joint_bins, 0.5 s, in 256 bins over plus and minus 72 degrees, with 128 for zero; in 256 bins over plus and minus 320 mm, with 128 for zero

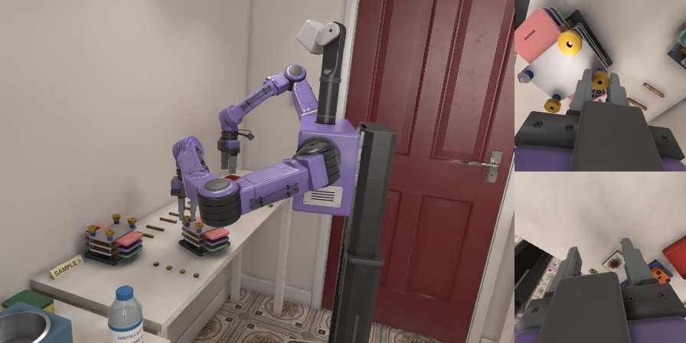R joints 160 41 20 127 -36 -69 26, 402 -240 167, 0 0 -100, 61 -79 0, 60. L joints 73 45 106 113 -59 -121 -153, 452 139 106, 0 0 -100, 99 16 0, 24. Torso joints 739. Base. Camera 123 1192 566, 11 -96 -27, -99 -13 6

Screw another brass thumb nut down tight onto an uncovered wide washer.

128 128 128 128 128 128 128 161 134 129 121 128 128 134 177 105 128 128 128 128
